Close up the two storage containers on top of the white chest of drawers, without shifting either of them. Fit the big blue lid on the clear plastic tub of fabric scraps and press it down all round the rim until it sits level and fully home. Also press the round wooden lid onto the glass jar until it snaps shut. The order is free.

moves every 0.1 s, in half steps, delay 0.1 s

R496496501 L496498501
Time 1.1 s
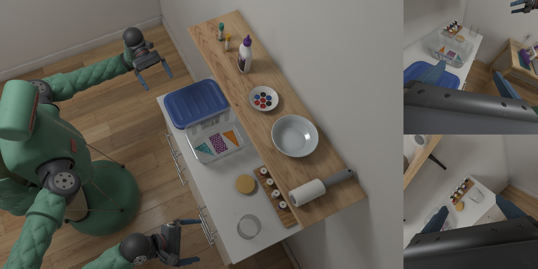C565 R492765277581556517495535407110e340757206 L449776437549546426420490441110e385858532

R499500506
R506508513497498500500
R517522528496496501500
R525534541493496501500
R533548555491496502500
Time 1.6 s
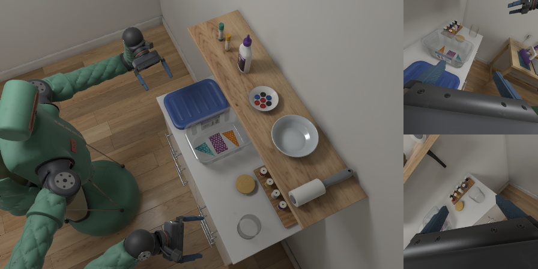C565 R496770282580557517496533406110e346756207 L449776437549546426420490440110e385858532

R539556566491494502500
R544562572490492500500 L497496502
R546564571490492500500
R544564572488492501500
R544562572488492501500
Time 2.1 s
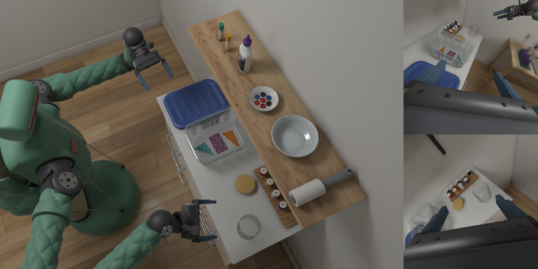C565 R508787300578560516502523403110e370758208 L449776437549546426420490441110e385857532

R543562571488492501500
R542558566490494500500
R536548558493494501500
R525536544494494499500
R514522527494496499500
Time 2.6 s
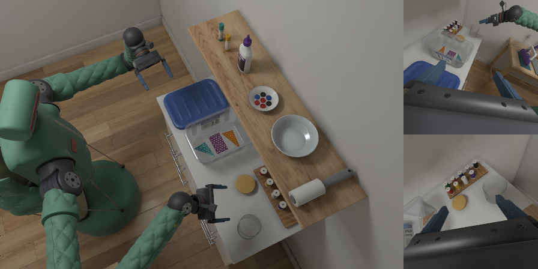C565 R519802316576563515507515401110e395771211 L449777437549546426420490441110e385857532

R510516525e557558508
R511518524497498500500e560576509
R515520522497498500500e551550513 L498498501
R516522523496498501500e538496519
R515522529496496501500e528440529
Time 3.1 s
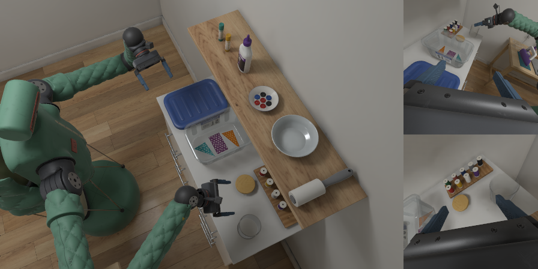C565 R523807322576563515509512401110e405781212 L449776437549546426420490440110e385857532

R515524532496496501500e525412539
R516522533494496499500e528406545
R518524532494496499500e531406552
R524536540496496501500e541386575
R531546549494494502500e554372600
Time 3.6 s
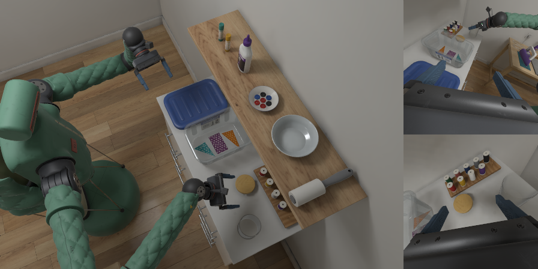C565 R530816331575565514512507401110e412756225 L449776437549546426420490440110e385857532

R534550560491492502500e570402605
R533546558491494502500e576458583
R528540545493496501500
R519526528496496501500
R508512517497496500500
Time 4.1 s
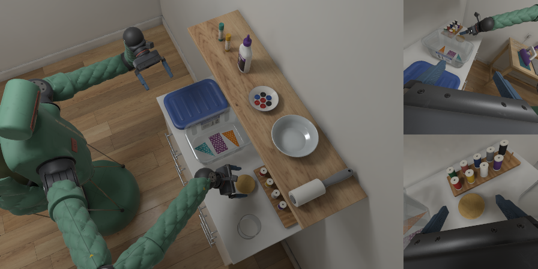C565 R538828343573567513517501401110e425743242 L449777437549546426420490440110e385857532

hold
hold
L497498502
R498496501
hold
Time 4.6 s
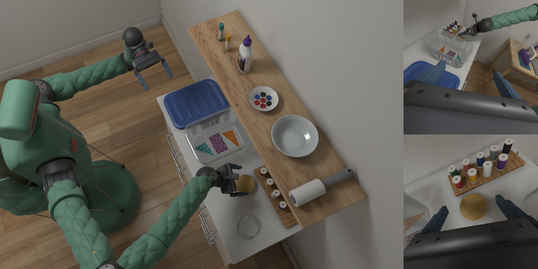C565 R539829345573567513518500402110e428742245 L449776437549546426420490440110e385857532

hold
R494492499
hold
hold
hold
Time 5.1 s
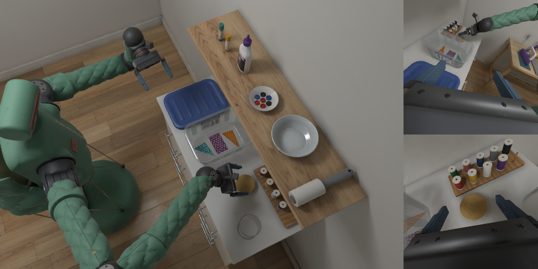C565 R539828345573567513518500402110e427742244 L449776437549546426420490441110e385857532

R504508502
R510524503
R517544505
R519554505
R517554505
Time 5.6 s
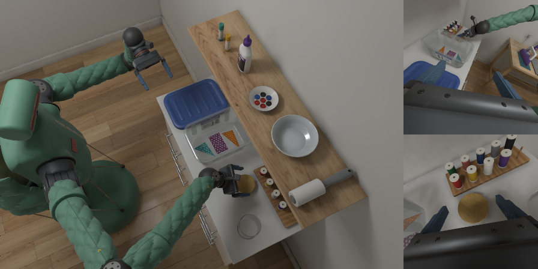C565 R542837346573567513518500402110e433745247 L449776437549546426420490440110e385857532

R511542504e538528519
R504528502e530524515
R500516500
R497506502
R497498502
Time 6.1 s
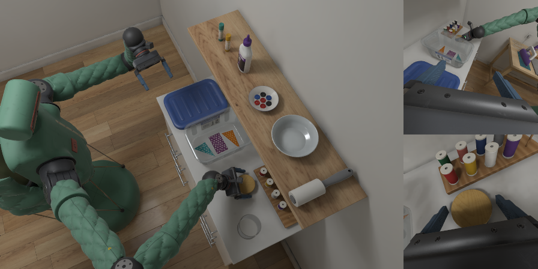C565 R544845346573567513518500402110e437749248 L449776437549546426420490441110e385857532

hold
R497494500500500500460
R497494500500502500460
R497496500500500500460
R497496500499500498467
R497494500
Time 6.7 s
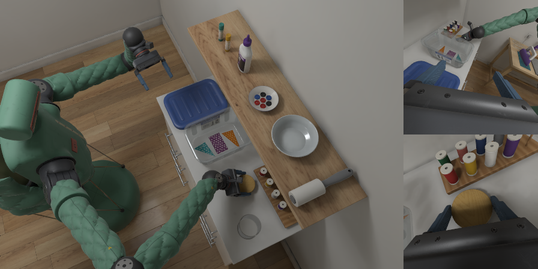C565 R544845346573567513518500402087e437749248 L449776437549546426420490441110e385857532

R498486497500500500500
R497470492
R496448485
R497430480e478472497
R497412474e469468494
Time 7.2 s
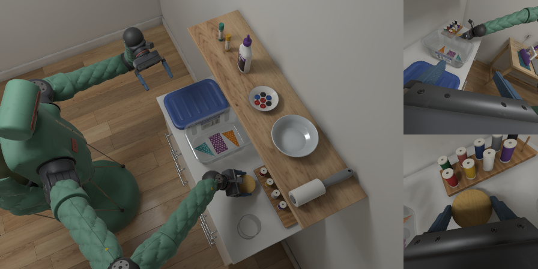C565 R544838344573567513518500402087e431745246 L449776437549546426420490441110e385857532

R497406467e464464493
R498412458500502500500e463468491
R498426448500506500500e466480486
R498446433500508500500
R498466417499512498500
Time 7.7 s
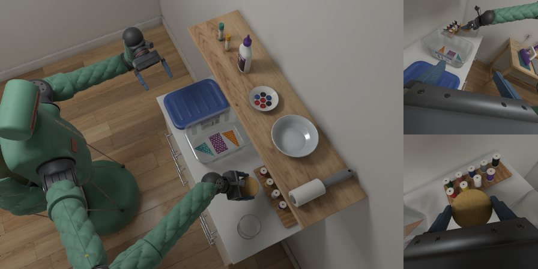C565 R544817333573567512515500401087e418739239 L449776437549546426420490441110e385857532

R498484404499514498500
R498492400500516500500
R497498403498514501500
R496500411498512501500
R495502430499508498500
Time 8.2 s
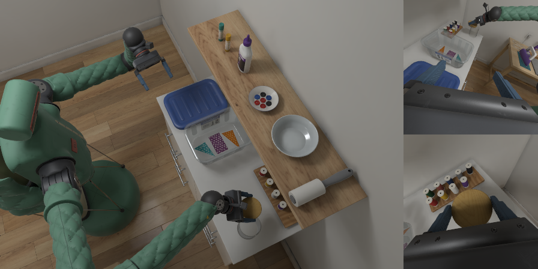C565 R544815308574567503504500400087e407744228 L449776437549546426420490441110e385857532

R496504447499506498500
R497502467
R497500480
R497498492
hold
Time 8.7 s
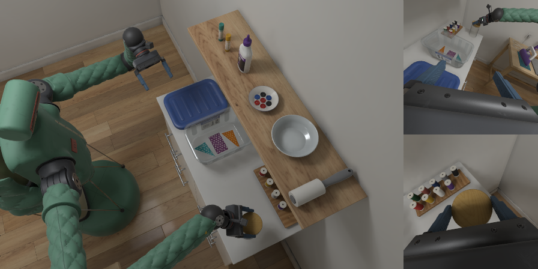C565 R544817297574567500500500400087e404746225 L449776437549546426420490441110e385857532

R497496500
hold
hold
R496502501
R496510501
R496512501
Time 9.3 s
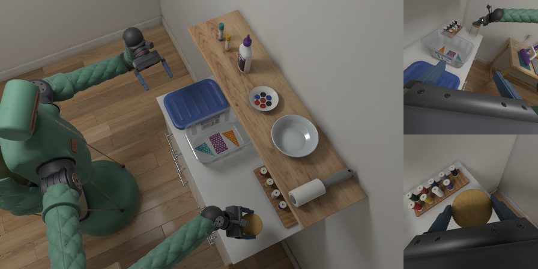C565 R544818297575567500500500400087e404747225 L449776437549546426420490441110e385857532

R496510501
R496508501e517518499
R496508501
R497512500501500502500
R497516500500500503500
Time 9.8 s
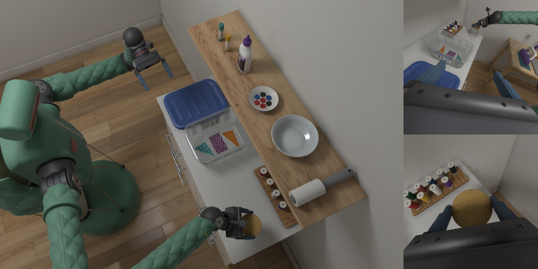C565 R544821297574567500500500400087e405750224 L449776437549546426420490441110e385857532

R497524500499500506500
R497530500
hold
R497530500
hold
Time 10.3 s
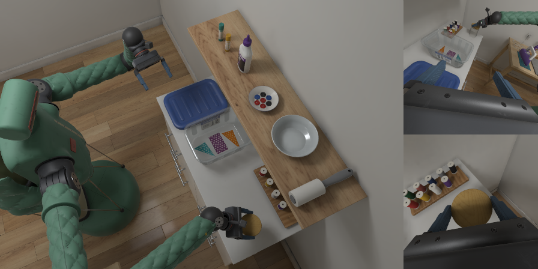C565 R544822297575567500501499400087e406750224 L449776437549546426420490441110e385857532

hold
R497514500
R496502501501502507522
R496498501
hold
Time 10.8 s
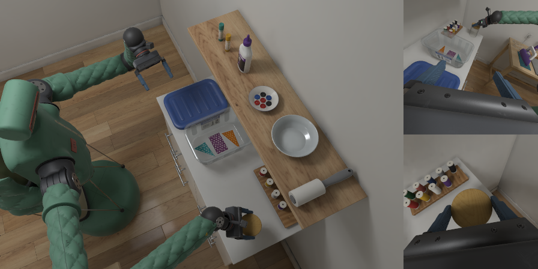C565 R544823297573569500500500400109e406749225 L450777437549546426420490441110e385857532

hold
R491488502
R494482502
R497474505 L497498502500500500491
R496460511 L501502504500496500500
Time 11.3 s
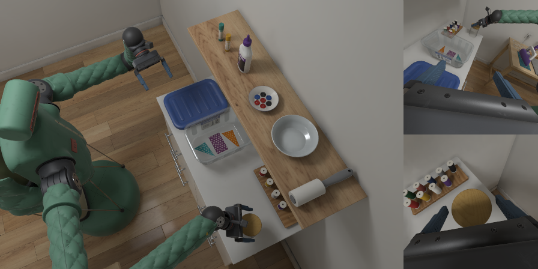C565 R544820297572569500500500400109e405747225 L449776437549546426420490441104e385857532

R490448520 L502506509500492500488
R483440536502498499500 L502512516501488502500
R477442554 L505516522502484503491
R473458575503496500500 L510522525502478503500
R471474592504496502500 L512526529504474505491
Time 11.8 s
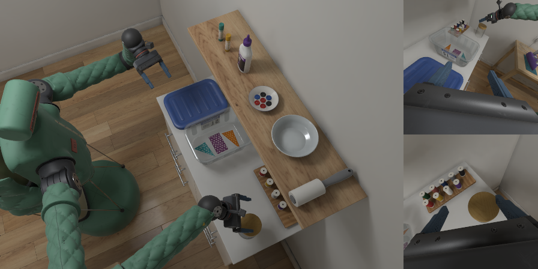C565 R540807309573569502502501400109e404739230 L451780441557548434429490431083e381858535

R465488604506496501500 L513530533504470505500
R461494609506494501500 L513528533504470505491
R460496613506494501500 L512530534504470505500
R460494613506494501500 L512528534504470505491
R460494613506494501500 L512528534504470505500e486508508
